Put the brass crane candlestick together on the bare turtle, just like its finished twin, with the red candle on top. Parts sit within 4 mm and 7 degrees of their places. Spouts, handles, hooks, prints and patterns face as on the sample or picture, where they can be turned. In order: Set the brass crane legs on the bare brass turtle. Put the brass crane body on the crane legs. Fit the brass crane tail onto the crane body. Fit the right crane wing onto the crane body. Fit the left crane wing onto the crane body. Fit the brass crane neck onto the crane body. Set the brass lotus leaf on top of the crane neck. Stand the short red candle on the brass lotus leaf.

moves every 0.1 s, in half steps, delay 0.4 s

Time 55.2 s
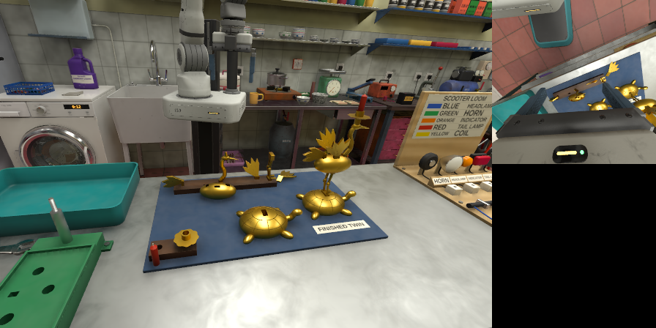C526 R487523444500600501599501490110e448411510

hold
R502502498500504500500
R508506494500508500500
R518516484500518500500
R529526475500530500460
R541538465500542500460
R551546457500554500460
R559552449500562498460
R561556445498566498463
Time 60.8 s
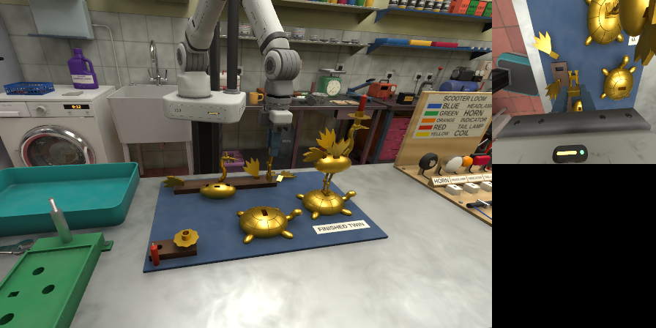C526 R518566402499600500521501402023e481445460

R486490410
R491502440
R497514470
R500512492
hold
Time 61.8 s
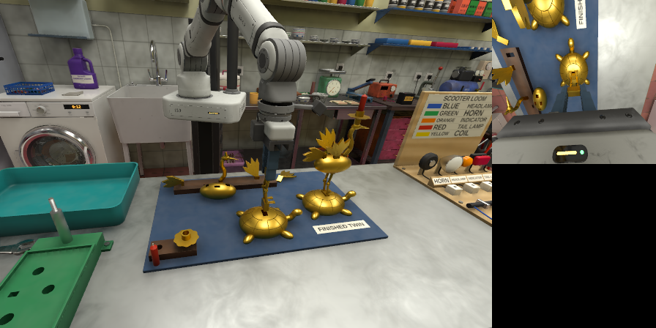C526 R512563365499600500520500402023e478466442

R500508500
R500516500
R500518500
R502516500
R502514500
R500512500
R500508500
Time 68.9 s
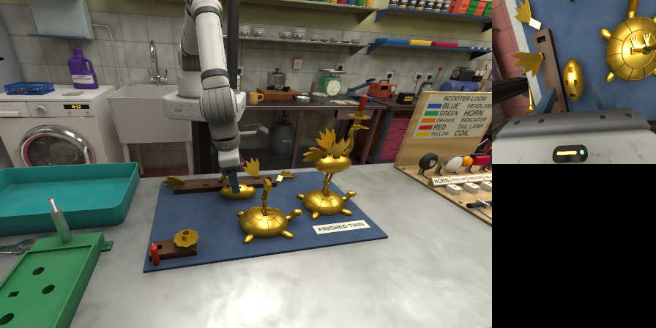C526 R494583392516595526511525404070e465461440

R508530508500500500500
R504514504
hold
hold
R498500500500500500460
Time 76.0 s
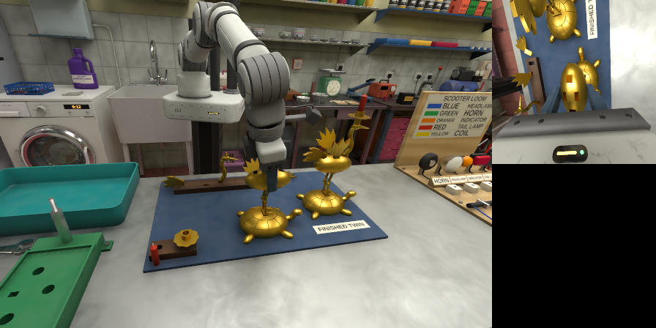C526 R513566365514595528519526405050e474485433

hold
hold
hold
hold
hold
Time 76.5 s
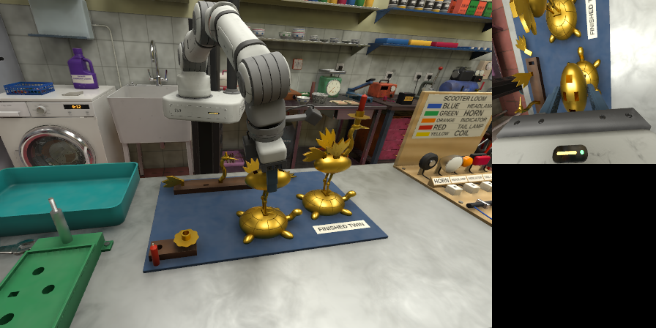C526 R513566365514595528519526405056e474485433

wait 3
R498488500
R498474498
R494448494498498500500
R490432494498494498500
R478428502494476494500
R466442511488456492500
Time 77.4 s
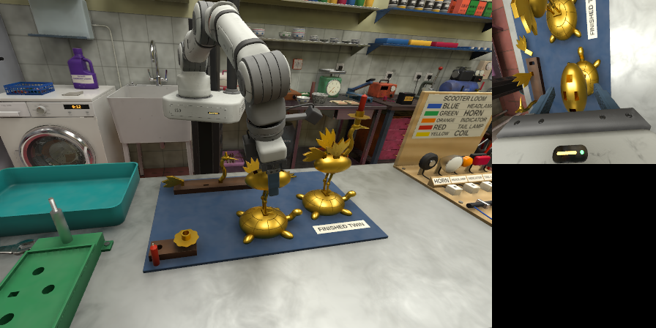C526 R513565365514595529519526405076e474485433

R456468521484440490500
R453492527484432488460
R451512529484428488460
R451520529484426488460
R449524531484424490463
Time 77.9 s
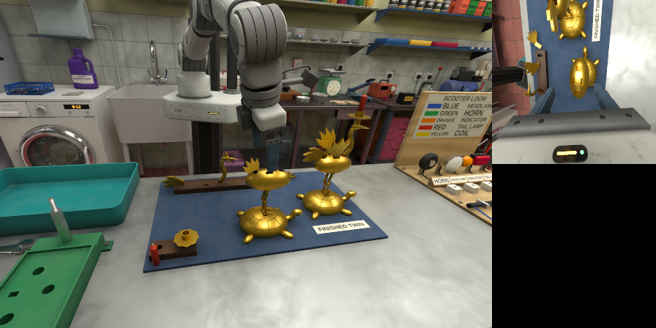C526 R509550365513596526535520409076e471474436

R451526533486424492500
R453528533486426492500
R451528531486426492500
R449526531486424494500
R451528533488424494500
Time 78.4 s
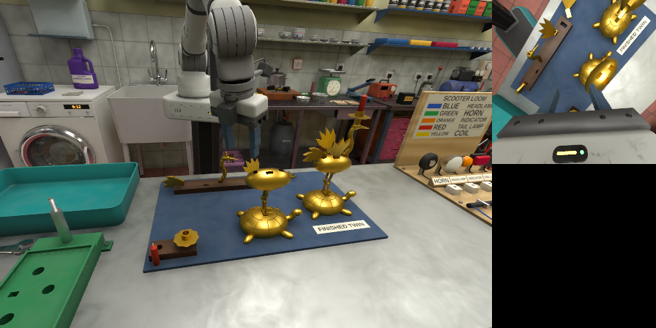C526 R496552372509598519585502447053e465457443

R453528533488424496500
R451528531488424498500
R451526531490424498500
R453528533492424498500
R453528533492424500500
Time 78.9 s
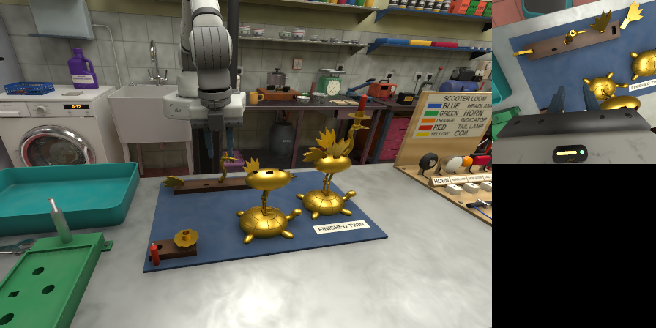C526 R483560381506599513599492513034e460448448

R451528533492424500500
R451528531492424502500
R451530531492424502500
R451530531494424504500
R453530533494424504500
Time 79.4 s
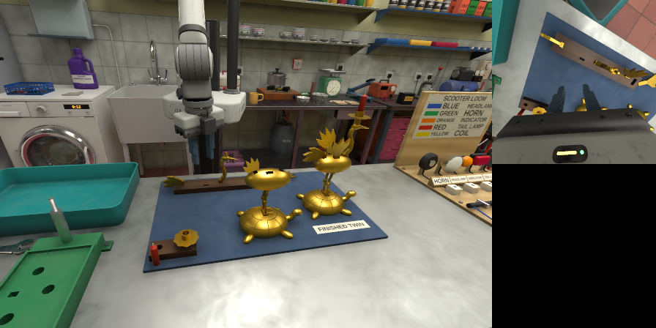C526 R471567389502600506568494573034e456443451

R457532529496432504500
R466534523496446504500
R478532514498466504500
R490526506
R498516500500496500500
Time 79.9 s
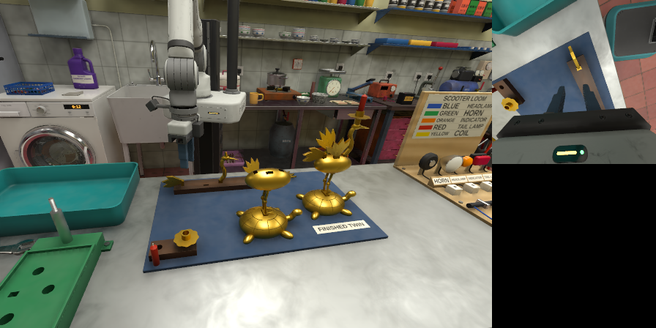C526 R458575397499600500506500600034e451441452

R500506500
hold
hold
hold
hold
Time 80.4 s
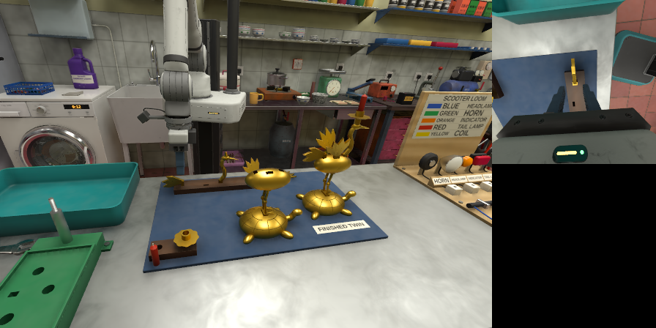C526 R453582401497600498478501598034e449443450

hold
R500508502
R500520502502500502500
R500536502
R500546500
R500540502
R500526500
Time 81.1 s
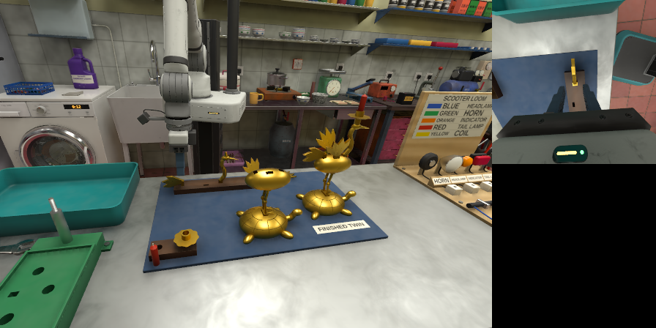C526 R453583401497600498478501598034e449443450

R500510500
hold
hold
R500500500500500500466
hold
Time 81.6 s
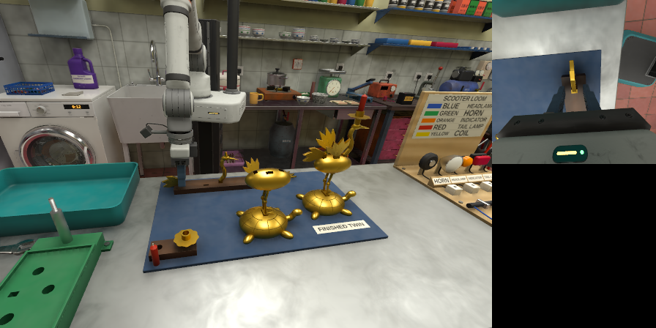C526 R453592401496600499478500598034e450450444

hold
hold
hold
hold
hold
hold
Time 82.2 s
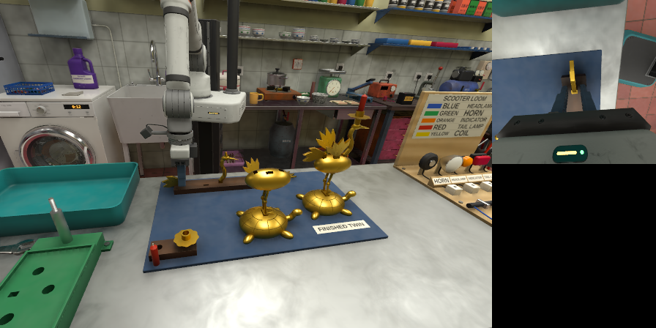C526 R453592401496600499478500598019e450450444

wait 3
R500486500
R502472498
R516456490
R532446477500502498500
R553440463
R563442455
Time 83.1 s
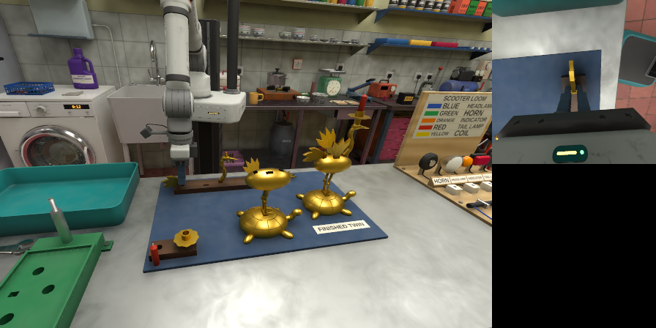C526 R453591401496600499478500598011e450449445

R571442449
R575442444502500498500
R577440442
R577440442500500498500
R579440444500500498500
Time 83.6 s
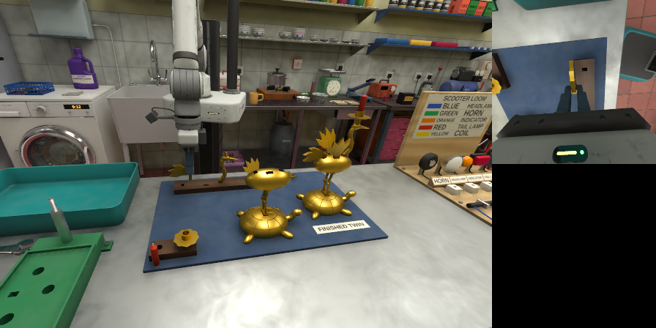C526 R463578394497600499479500598011e454444450

R577442444500502496500
R575442444
R575444444500500498500
R573450447500500498500
R565460453
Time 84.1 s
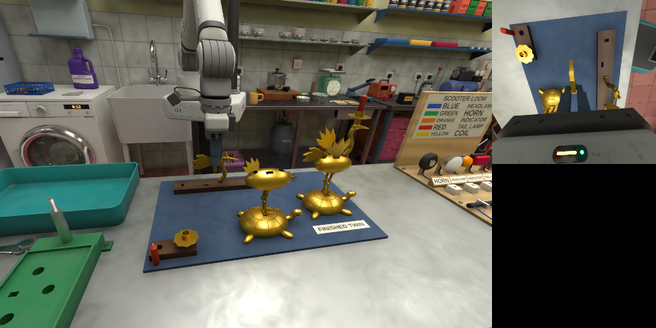C526 R483563379498600500479499598011e463446450

R543482467
R522502482
R506510494
hold
hold
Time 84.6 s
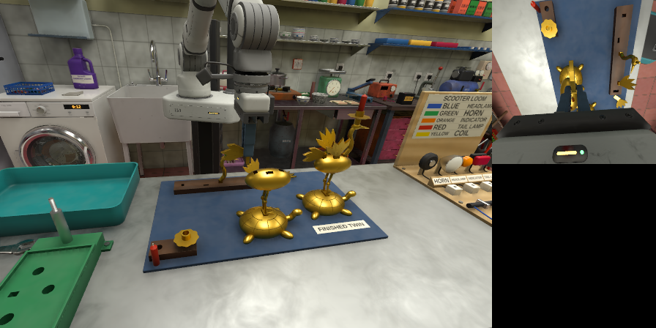C526 R502550365500600501480499598011e471456445

hold
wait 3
R500506502
R502514502500498498500
R502518502
R500516500
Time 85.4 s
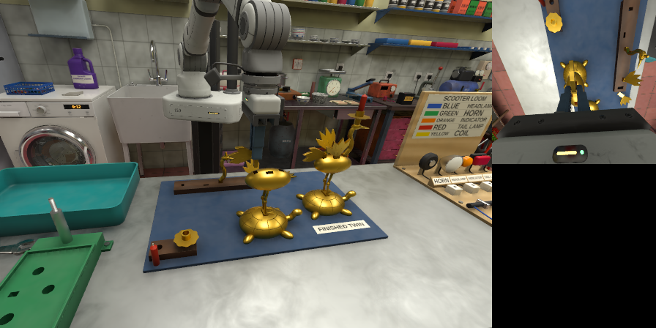C526 R505550362500600501480499598011e472459444

R498514500500500498500
R498512500
R498508500502500498500
hold
hold
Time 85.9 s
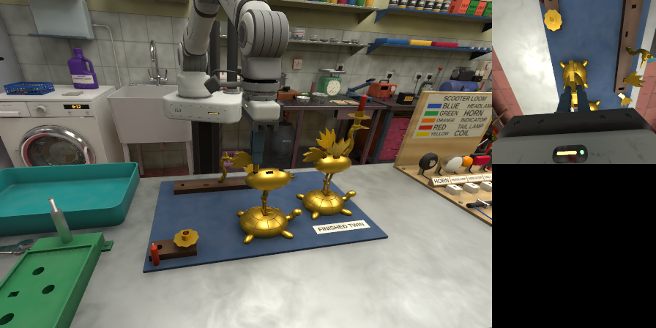C526 R505554363501600501479499598011e472460443

hold
R500512502500500496500
R500520502502500492500
R500528502
R504538502502500496500
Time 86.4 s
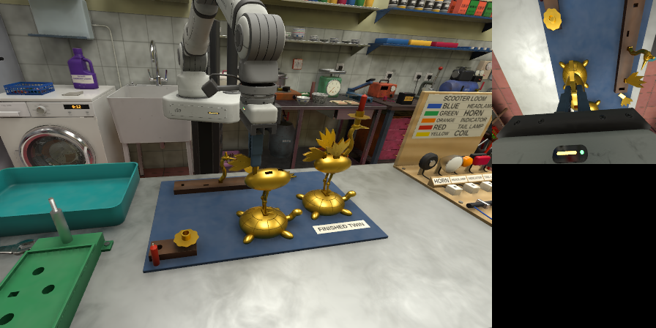C526 R504554363503600501479499598011e472461443

R506546502
R506550502
R506546502
hold
hold
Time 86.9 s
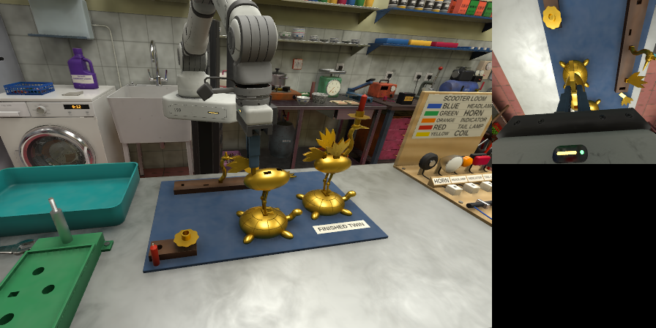C526 R503555362506600501479501598011e470460442

hold
R510544504
R510548504
R510552502
R510554502
R510556504
hold
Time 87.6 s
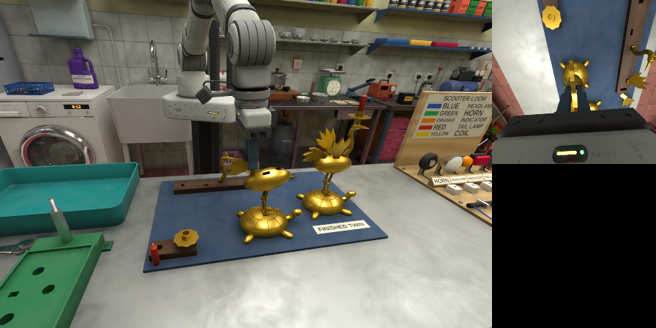C526 R503557362507600501480501598011e470461442

R512554504504498500500
hold
hold
hold
R510554504
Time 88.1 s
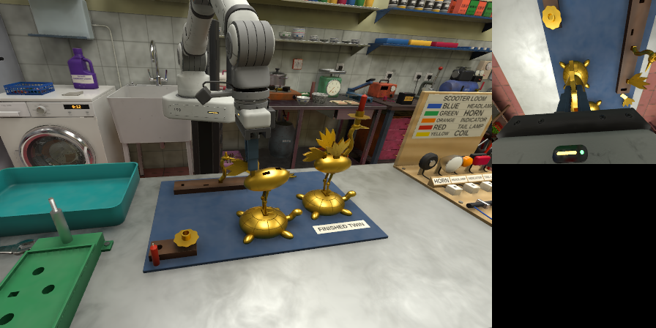C526 R503557362507600500479501598011e470461442

R510556504
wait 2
R510546502
R508538502
R506526502502500500500
R504516502500500500500
R502506500
R502500500500500498500
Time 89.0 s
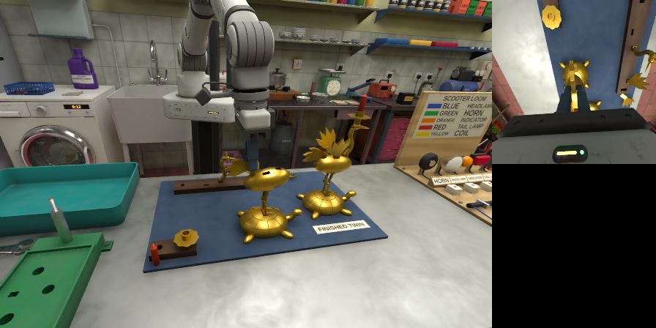C526 R503557362507600501479501598011e470461441

R500500500
hold
hold
hold
R502502500
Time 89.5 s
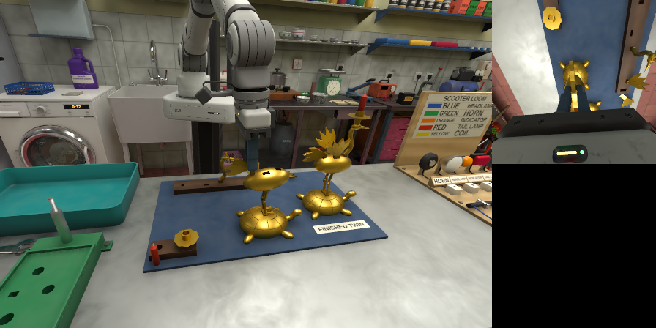C526 R503557362507600501479501598011e470460442

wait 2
R500502500502500496500
R500504498502500492500
R498508498504500488500
R500514500504500490500
R502522500502500494500
R506528502502500496500
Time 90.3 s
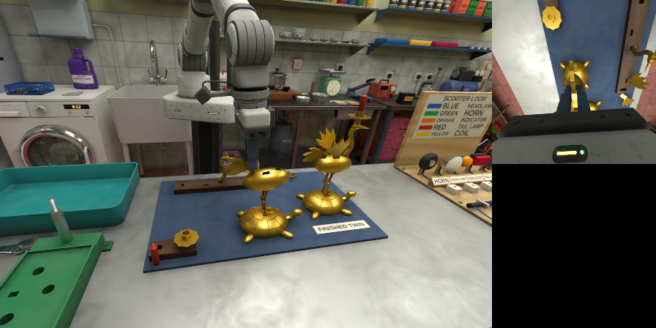C526 R503557362508600501479501598011e470460442

R506534502
R506538502
R508538502
hold
R508536502
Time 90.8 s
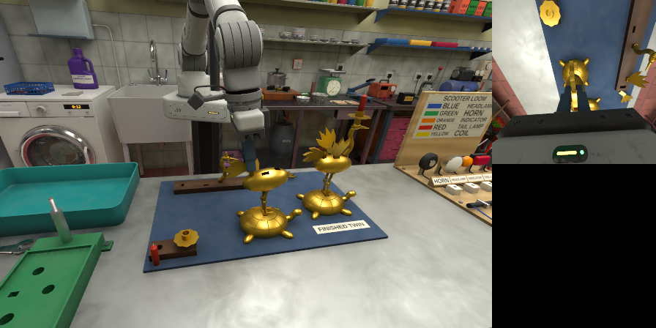C526 R502557362514599503479500598011e468461441

hold
hold
hold
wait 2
R508534502504500494500
R508534500506500490500
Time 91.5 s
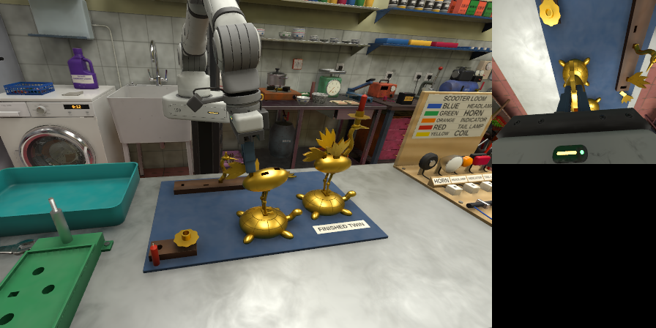C526 R502558362515599502479501598011e467461441

R508538500
R510542502504500496500
hold
hold
hold
R510534502
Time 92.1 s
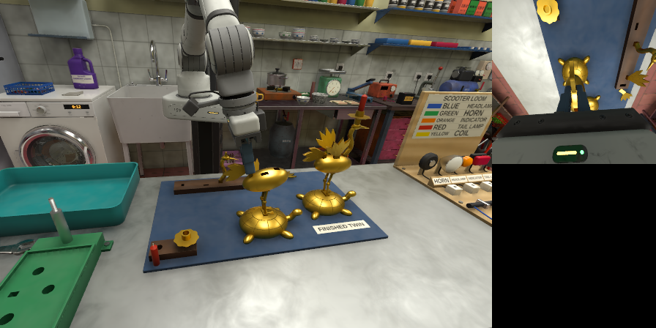C526 R502559362519598504480500598011e466462440

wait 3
R510538502
R510542502
R512546502504500498500
R512546502
hold
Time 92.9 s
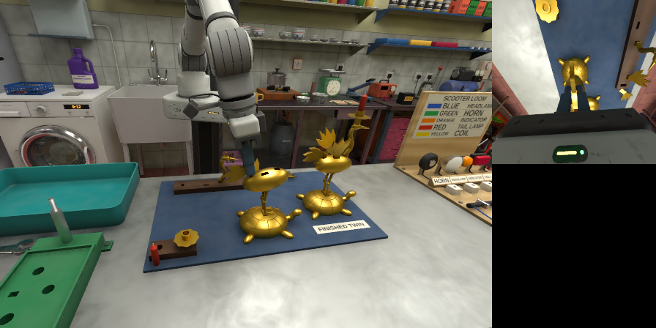C526 R502559362520598504480500598011e466462440

hold
R510534502500500504500
R510526504498500508500
R508514504496500514500
R506504504496500516500
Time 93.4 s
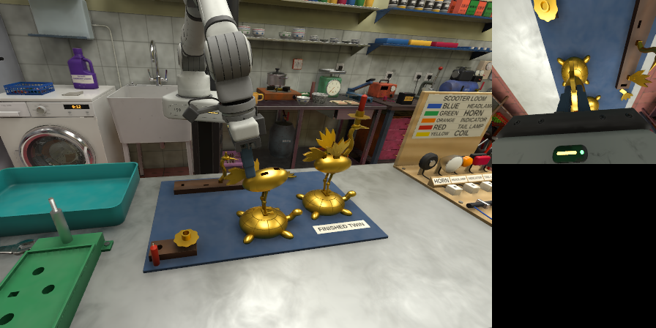C526 R502561362521598505480499598011e466464439

R506498502494500520500
R508492502494500522500
R510492502496500522500
R508492502496500516500
R504494502498500508500
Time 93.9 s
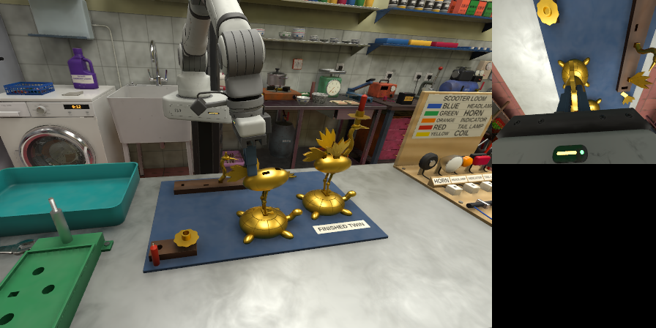C526 R503560362512599502480500598011e468462441

hold
R500496500
hold
hold
hold
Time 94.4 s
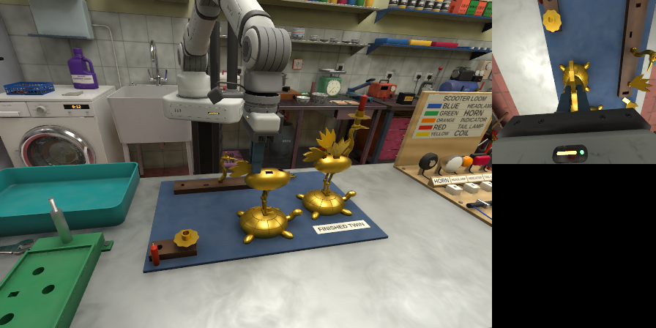C526 R505559363498600499480501598011e474461443

hold
R500496500498500500525
hold
hold
hold
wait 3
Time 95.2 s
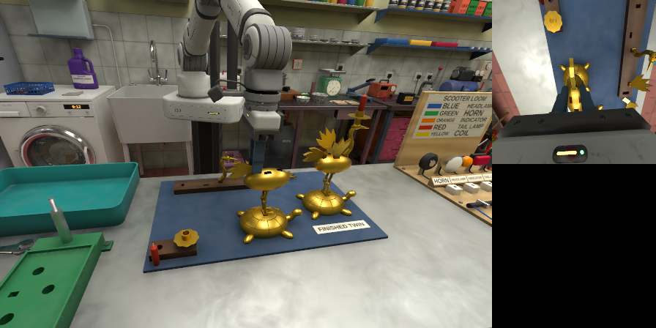C526 R505558363498600498480501598027e474461443

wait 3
R500502502
R500504502502500500500
hold
R500500500
hold
R500496500
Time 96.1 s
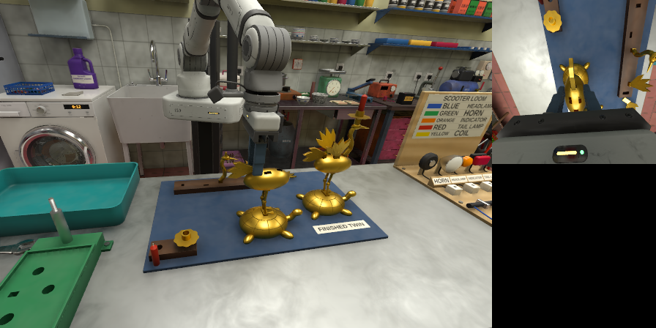C526 R505559363498600498480501598036e474461443

R500488500
R502478504
R508468516498494500500
R517468532494486502537
R529488557492476504500
R538514575490468504500
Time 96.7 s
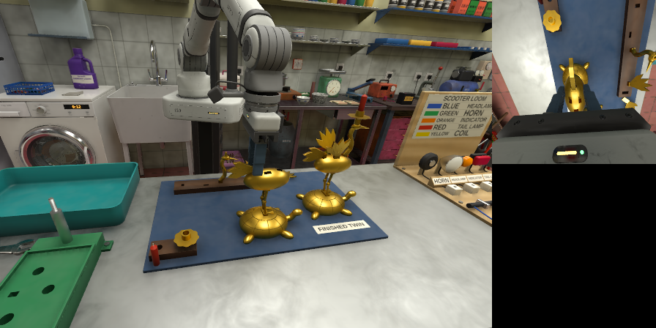C526 R505558363498600499480500598036e474461443

R542532585488462506500
R542536585488462508500
R544536587490462510500
R544538587490462510500
R544538587490462510500
